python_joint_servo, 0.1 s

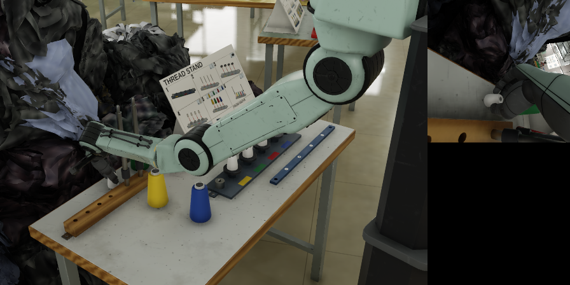R joints -13 43 43 -37 -63 30, 809 44 799, -10 -36 -93, 97 -25 0, 24, tips 20 34 149, 31 77 150, 8 77 150, -13 49 80. Torso joints 638. Camera -336 761 1695, 60 -62 -51, -72 -69 -1
arm.servo_j([-0.221, 0.754, 0.743, -0.650, -1.103, 0.526])
arm.gripper.move(0.024)
arm.move_thumb(0.020, 0.034, 0.149)
arm.move_index(0.031, 0.077, 0.150)
arm.move_middle(0.008, 0.077, 0.150)
arm.move_ring(-0.013, 0.049, 0.080)
torso.move(0.638)

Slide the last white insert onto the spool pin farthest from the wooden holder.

arm.servo_j([-0.221, 0.754, 0.741, -0.650, -1.102, 0.526])
arm.gripper.move(0.020)
arm.move_thumb(0.020, 0.033, 0.149)
arm.move_index(0.031, 0.077, 0.149)
arm.move_middle(0.008, 0.072, 0.150)
arm.move_ring(-0.013, 0.049, 0.079)
